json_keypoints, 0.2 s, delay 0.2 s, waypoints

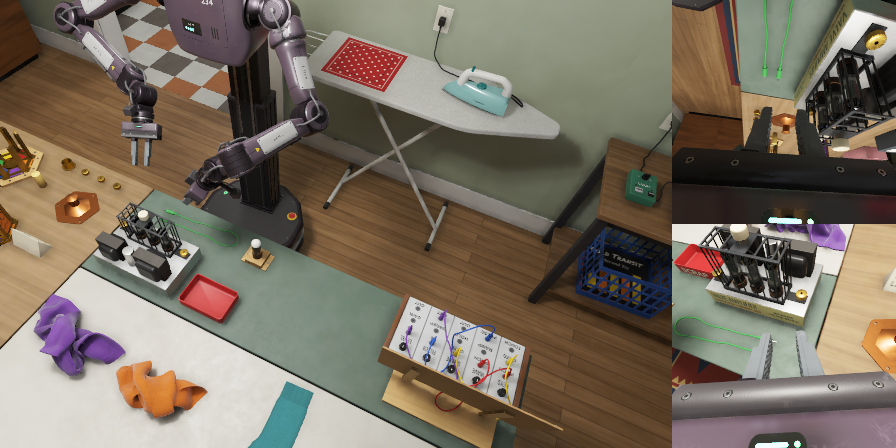R 432 -93 191, 72 27 -64, 34 -94 0, 26. L 496 123 196, 5 -58 -81, 100 9 0, 26. Base. Camera 1183 783 1277, -57 -17 -80, -36 93 7
{"right": {"points": [345.5, -124.9, 267.2, 424.5, -71.2, 190.9, 440.4, -114.6, 190.9]}, "left": {"points": [489.7, 192.5, 293.3, 519.0, 124.7, 196.0, 473.1, 120.6, 195.9]}, "base": [0.0, 0.0, 0.000]}

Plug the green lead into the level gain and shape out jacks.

{"right": {"points": [345.2, -124.1, 267.7, 424.1, -70.5, 191.4, 440.1, -113.8, 191.4]}, "left": {"points": [488.7, 193.3, 293.5, 518.0, 125.1, 196.4, 472.2, 121.1, 196.3]}, "base": [-41.3, -95.2, -0.054]}
